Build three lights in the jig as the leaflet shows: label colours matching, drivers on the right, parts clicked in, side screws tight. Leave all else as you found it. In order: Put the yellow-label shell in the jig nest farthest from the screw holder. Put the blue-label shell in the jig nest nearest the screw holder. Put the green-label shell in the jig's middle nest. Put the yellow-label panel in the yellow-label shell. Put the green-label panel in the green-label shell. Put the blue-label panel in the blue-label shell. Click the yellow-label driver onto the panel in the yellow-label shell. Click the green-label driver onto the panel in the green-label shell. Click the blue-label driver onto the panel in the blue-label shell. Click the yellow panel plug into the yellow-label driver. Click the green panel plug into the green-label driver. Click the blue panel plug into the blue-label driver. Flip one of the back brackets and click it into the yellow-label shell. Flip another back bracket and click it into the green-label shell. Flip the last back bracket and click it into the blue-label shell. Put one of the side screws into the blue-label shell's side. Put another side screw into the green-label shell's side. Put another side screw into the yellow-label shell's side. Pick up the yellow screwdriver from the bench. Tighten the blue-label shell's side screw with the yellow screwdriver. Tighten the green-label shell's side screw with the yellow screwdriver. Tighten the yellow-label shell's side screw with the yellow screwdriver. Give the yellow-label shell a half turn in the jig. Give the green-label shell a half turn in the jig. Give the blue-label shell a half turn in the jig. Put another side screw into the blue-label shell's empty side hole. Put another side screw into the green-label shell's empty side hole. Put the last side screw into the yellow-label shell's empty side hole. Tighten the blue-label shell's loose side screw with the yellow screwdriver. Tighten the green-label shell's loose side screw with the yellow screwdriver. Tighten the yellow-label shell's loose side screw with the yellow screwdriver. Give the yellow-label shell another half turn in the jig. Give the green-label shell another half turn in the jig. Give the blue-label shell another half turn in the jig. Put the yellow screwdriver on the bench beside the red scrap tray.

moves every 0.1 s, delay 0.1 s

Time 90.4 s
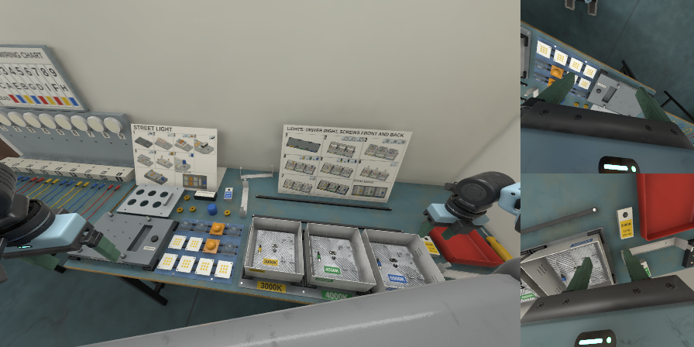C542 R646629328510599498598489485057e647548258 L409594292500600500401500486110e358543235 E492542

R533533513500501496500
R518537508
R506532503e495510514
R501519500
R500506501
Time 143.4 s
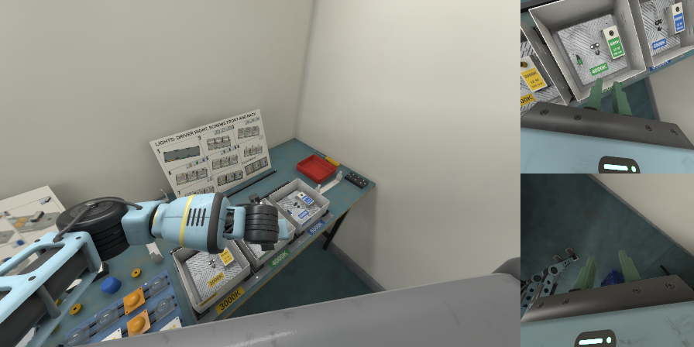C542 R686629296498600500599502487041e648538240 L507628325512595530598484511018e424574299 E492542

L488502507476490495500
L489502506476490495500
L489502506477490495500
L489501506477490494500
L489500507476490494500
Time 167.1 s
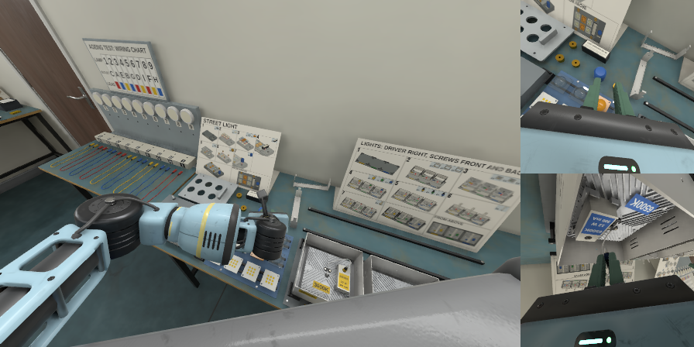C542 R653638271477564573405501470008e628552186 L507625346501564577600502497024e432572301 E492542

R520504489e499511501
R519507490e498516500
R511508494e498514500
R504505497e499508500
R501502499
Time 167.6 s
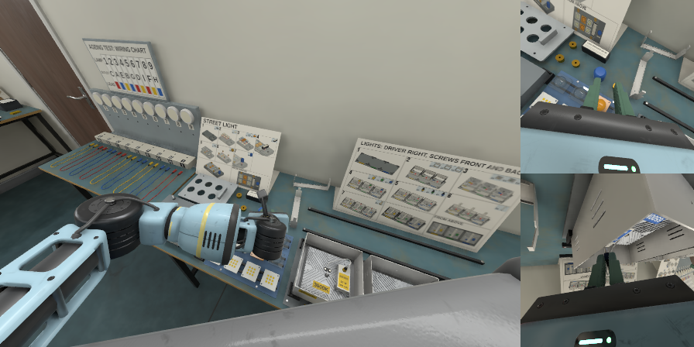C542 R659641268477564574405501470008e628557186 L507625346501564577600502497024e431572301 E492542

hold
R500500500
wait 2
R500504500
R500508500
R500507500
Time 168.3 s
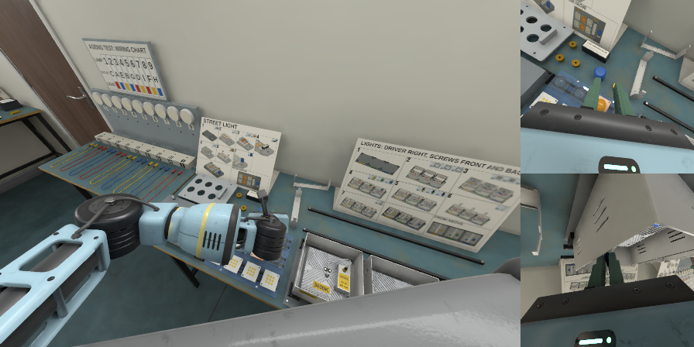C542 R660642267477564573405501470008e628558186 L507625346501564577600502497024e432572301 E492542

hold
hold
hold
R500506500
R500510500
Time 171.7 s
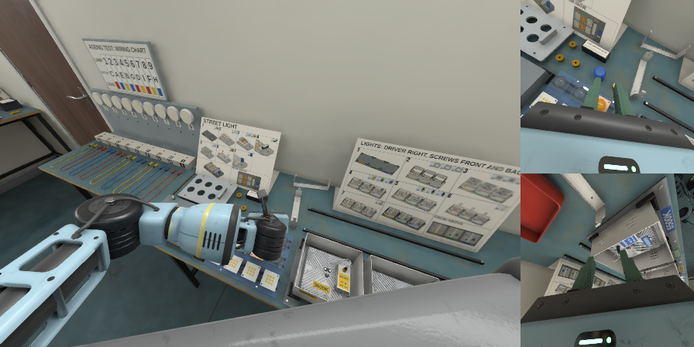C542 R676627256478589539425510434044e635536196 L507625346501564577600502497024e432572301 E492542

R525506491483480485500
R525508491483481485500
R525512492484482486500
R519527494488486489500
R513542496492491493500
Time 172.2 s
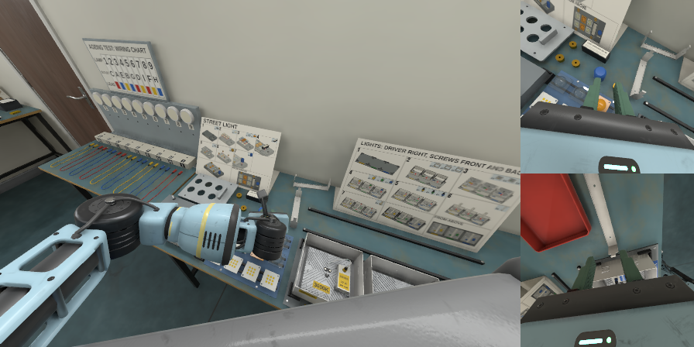C542 R690634251496600503457501410044e643530215 L507625346501564577600502497024e432572301 E492542

R506542498496496496500
R502531499
R500516499
hold
hold
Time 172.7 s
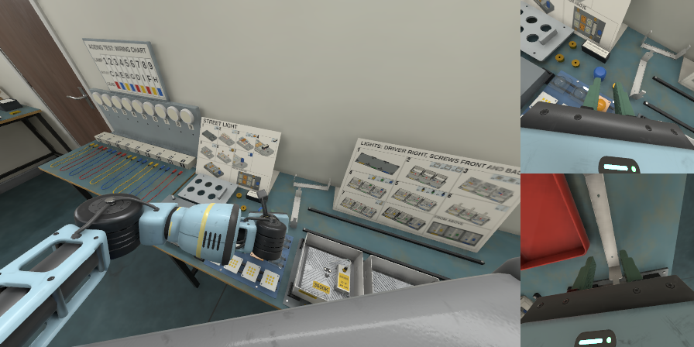C542 R692648251500600500461500408044e646538221 L507625346501564577600502497024e432572301 E492542

hold
hold
R501514497500500500494
R501527494501501500500
R501528496
R501521497
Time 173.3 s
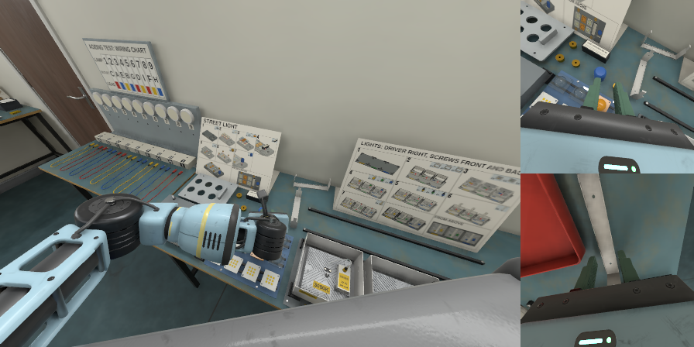C542 R692655249500600500460500408038e647542223 L507625346501564577600502497024e432572301 E492542

R500512499
hold
R500504499500500500462
hold
hold
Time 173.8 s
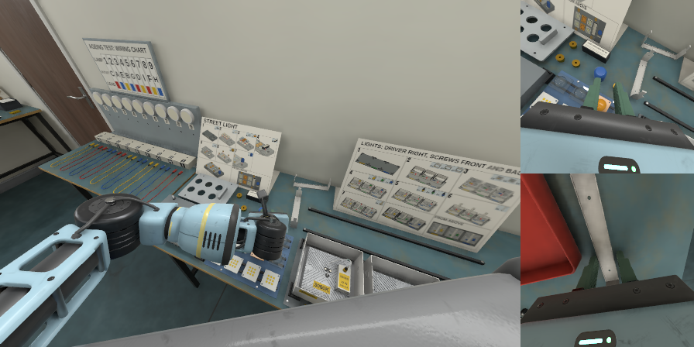C542 R692658249500600500460500409027e648545225 L507625346501564577600502497024e432572301 E492542

R501501500500500500500
hold
hold
R501501500500500500510
hold
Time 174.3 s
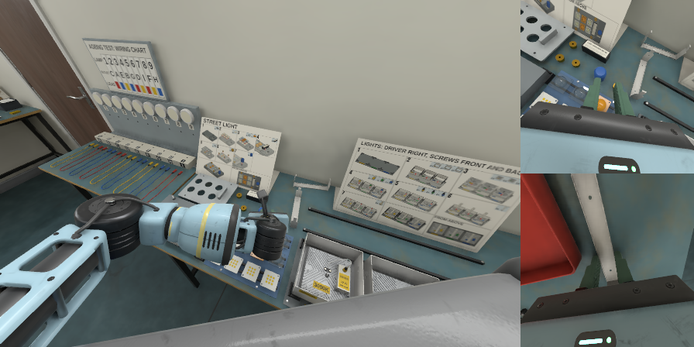C542 R692658249500600500460500408027e647545225 L507625346501564577600502497024e432572301 E492542

R501495501
R500479500500501500492
R497463500
R493452502500500500500
R484453507
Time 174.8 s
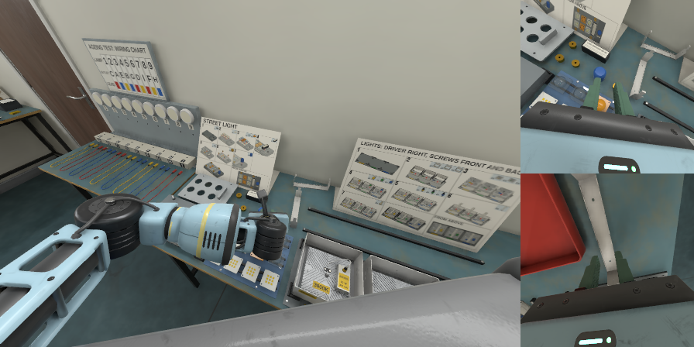C542 R692647249500600499459500409028e646539222 L507625346501564577600502497024e432572301 E492542

R468465514
R456476519
R451480520500499500500
R451480520
R450481520501499502500
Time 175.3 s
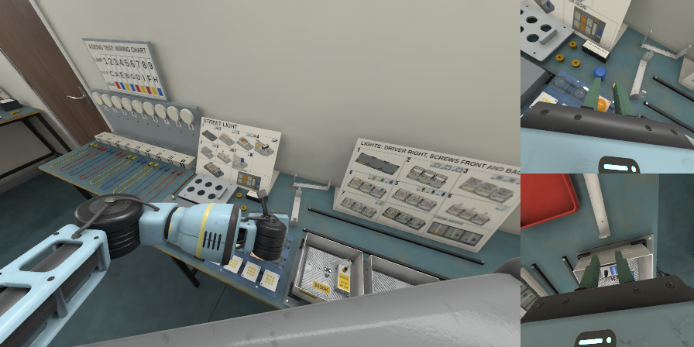C542 R672631257501600500460500408028e641519217 L507625346501564577600502497024e432572301 E492542

R450482521501499504500
R449484522502498505500e494487498
R448486523503496507500
R448488524505495510500
R448490524505494512500
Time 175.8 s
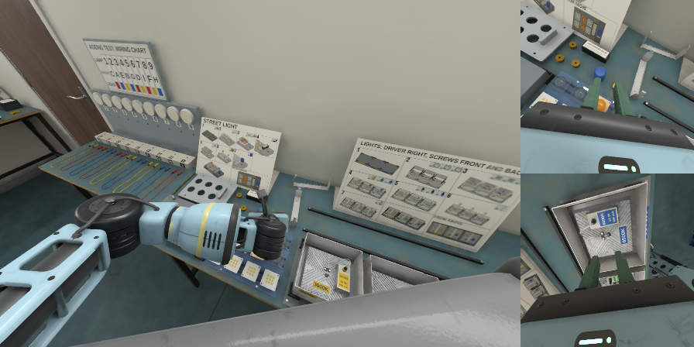C542 R644622269492600503464500407028e637510218 L507625346501564577600502497024e432572301 E492542

R447491525506493514500
R447491525507493514500
R447490525507493514500
R446490525507493515500e509520503 L498498500502503500526
R447491525507493515500e510523507 L493494501506509499500
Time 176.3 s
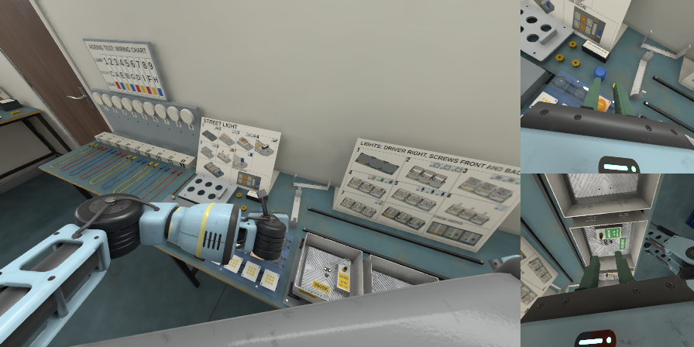C542 R616617283467594512476504403028e639514218 L507625346502564577600502496024e432572301 E492542

R447491525507493514500e511523513 L488490502509516498500
R446489525507493514500 L484486502512522498500
R446489525507492514500 L482483501514525498500
R447490525507492514500 L481484499515525497500
R448489524506493515500 L482484499515525497500
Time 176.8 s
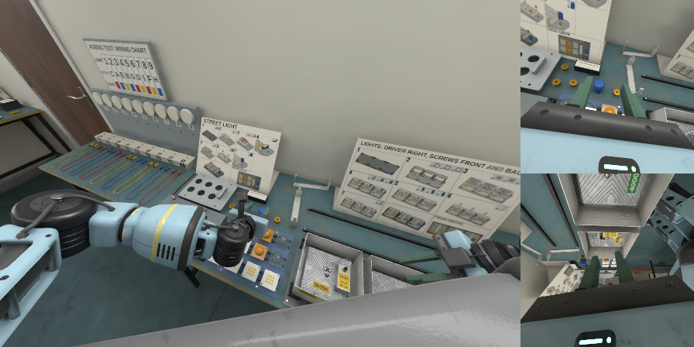C542 R584611298440578517489513401028e646528229 L498618347536544582591504458050e407566296 E492542

R448488524506493515500 L482483499515525498500
R449489524507493514500 L482483498515525498500
R450489524507494514500 L482484497514525497500
R454490521506494512500 L484486497513523497500
R466492515505495509500 L487490498510517498500e477528468
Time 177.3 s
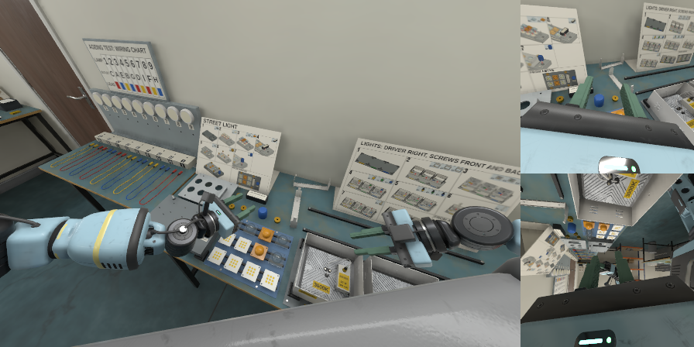C542 R559605309421560516496521402028e648540245 L490609345569523568567515427050e388565284 E492542

R477495511503497507500 L490494499506511499500e486530472
R482496508502498506500 L493493498505509499500e493533474
R483496508503498505500 L494493499506509499500
R482496508503498505500 L493495499506509499500e505547470
R478494510503497506500 L489494499506510499500e510546470
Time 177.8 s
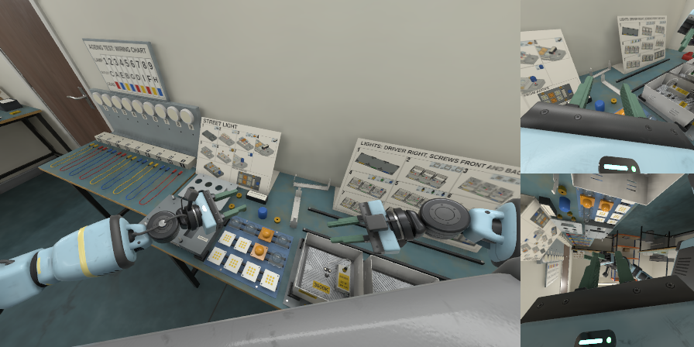C542 R546603315414549514499527404028e647548257 L485606344583515554550524417050e381581269 E492542

R472493513504496508500 L487493498507513498500e513537477
R468492515504496509500 L486489497509516497500
R463492518505495510500 L485487496511518497500
R456490520506494512500 L484486495514522498500
R451489522506493513500 L494486495514523498500
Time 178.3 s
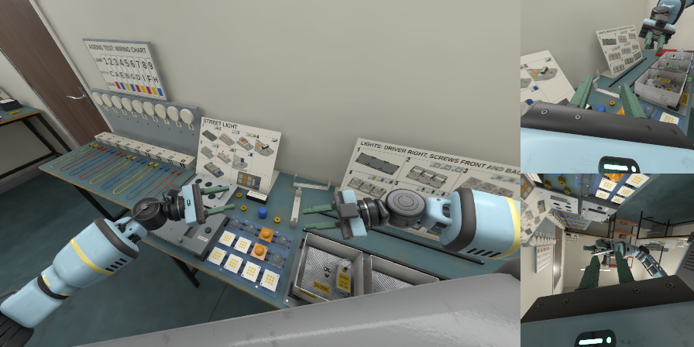C542 R529598323406534510503534406028e642557272 L478601342595505530526537411050e386598259 E492542

R450488523507493514500e467544535 L514487497511520497500
R451488524507493514500e461552529 L528491499507513498500
R452488523506494514500e455555524 L531496500504506500500
R457489520506495513500e454548519 L523499500
R465491516505496510500e458537513 L510500500
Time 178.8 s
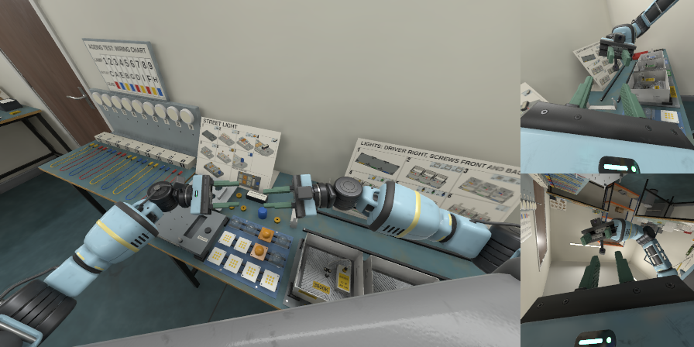C542 R502592334400508499505546411028e622581290 L487596341600500505504550414050e397599269 E492542

R477494511503497507500e471522508 L502499500500500500500
R490498505e487509504
hold
hold
hold
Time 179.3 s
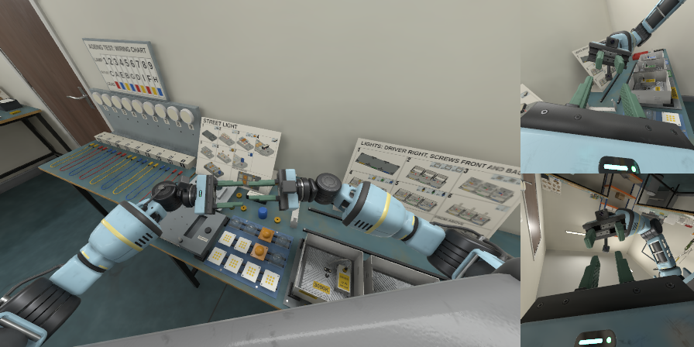C542 R494590338400500495504550413028e609592294 L488596341600500505504550414050e398599271 E492542

hold
hold
hold
R506508503504497492516 L484501499
R513517507508493483500 L466501498501501502500
R519522511510491478500 L456501496505503510500
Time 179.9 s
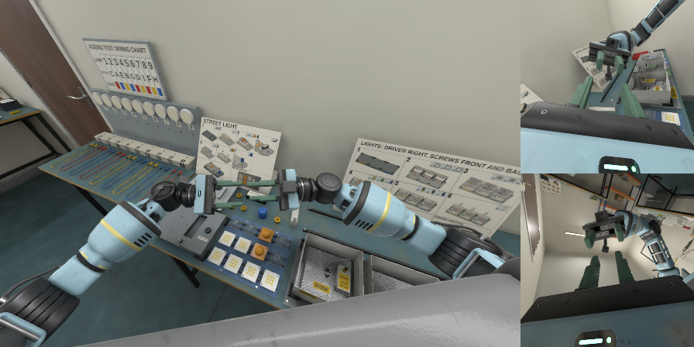C542 R494591339400505494508551415032e610590295 L486596341600500505504550414050e397599270 E492542

R522526513511490475500 L455502495509506518500
R525527514511490473500 L457502494512508524500
R526528514511490472500 L459503494513509526500
R526527514512490473500 L460503494514509527500
R526526515512489473500 L459503495514509527500
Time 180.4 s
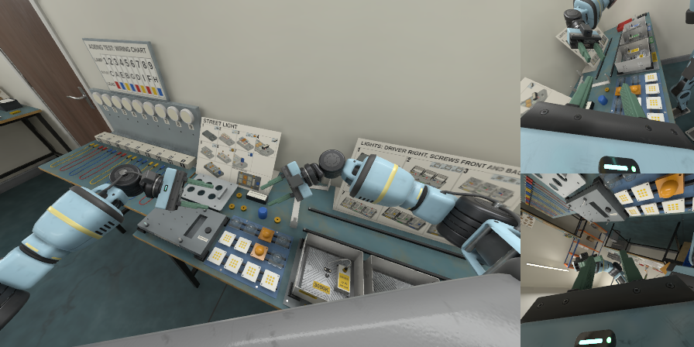C542 R507605346416551482547555431044e611575304 L463597338594533497477561424050e383585268 E492542

R527525515512489473500e488476516 L458502496513510527500e484468500
R528525515512490473500 L458502496513509527500e485469499
R528524516512490473500 L458501496513509526500
R528524516512490472500 L459501496513509525500
R528523517512490472500 L465499498511507522500
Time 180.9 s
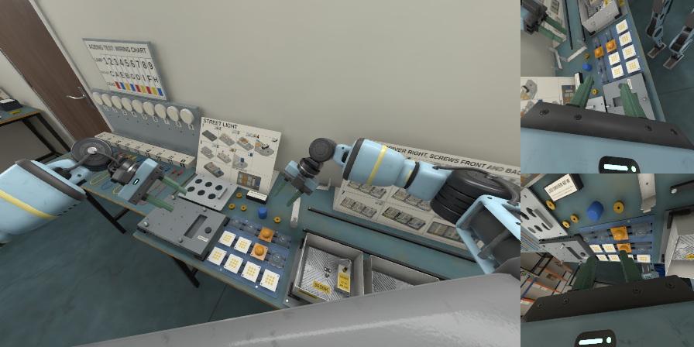C542 R522619354454588485582535454044e605564312 L440599336566575497435555447050e374570268 E492542

R527526516511490474500 L473499499508505517500
R523537513509491478500 L485500500504503509500
R517545510507494484500
R509543505504497491500e487513502 L500500500
R502533502e491511501
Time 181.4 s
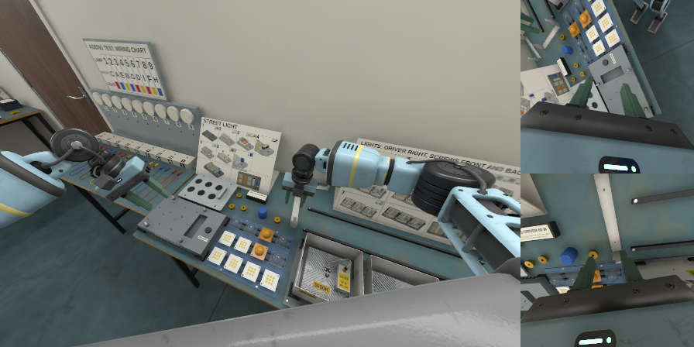C542 R536636362497600498596502473044e596563316 L428598335545589502419542459050e371564265 E492542

R499518500
R500507499
hold
hold
hold
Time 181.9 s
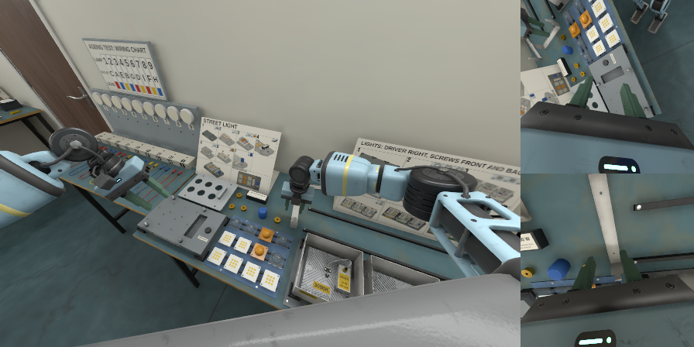C542 R536645363500600500596500474044e593567316 L428598335546589502419542459050e371564265 E492542

hold
R503510501500500500494
R506520502
R508525503
R507522503
R504519501
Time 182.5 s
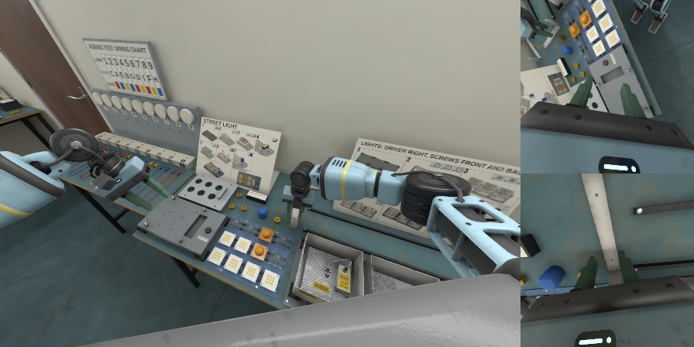C542 R539653364500600500596500474038e592571315 L428598335546589502419542459050e371564265 E492542

R501514500
R501508501
hold
hold
R500502500500501500462
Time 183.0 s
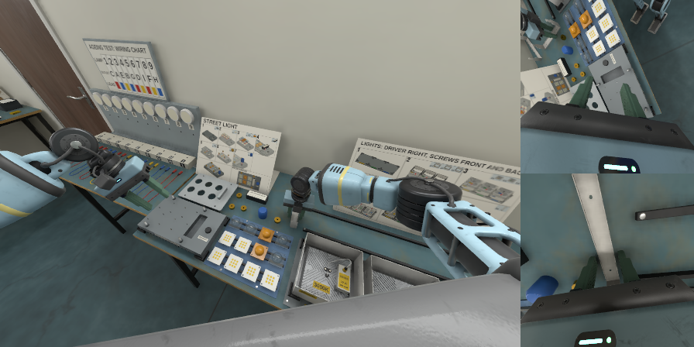C542 R540658364500600500596500474038e591573315 L428598335546589502419542459050e371564266 E492542

hold
hold
hold
hold
hold
R499485501
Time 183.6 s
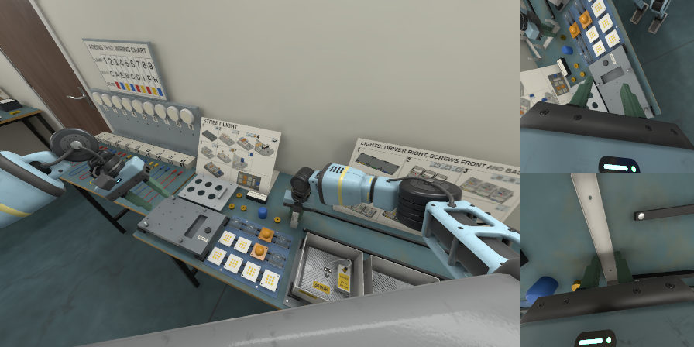C542 R540658364501600500596499473027e591573315 L428598335546589502419542459050e371564265 E492542

R499467500e511481502
R499452497e515473502
R496450489500499500500e515474500
R490457475e515479498
R485465463 L502501500500500499500
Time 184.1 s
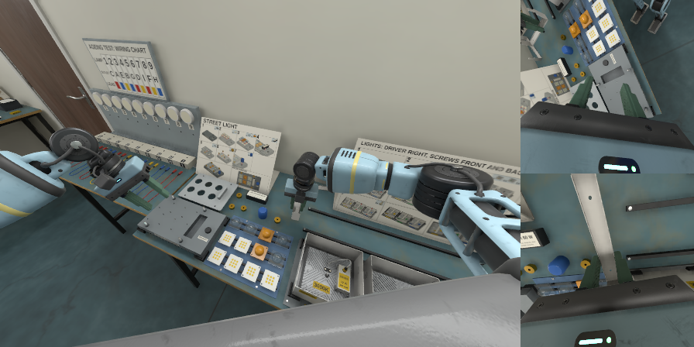C542 R538638361500600501596501473027e597564316 L428598335546589502419542459050e371564265 E492542

R481471456499501502500 L513501497499500492500
R479471456499501507500 L526500495499499483500
R475471461497501515500 L536500492498498476500
R471472466496502523500 L541499491498498472500
R471476475495503528500e525505483 L543499491498498470500
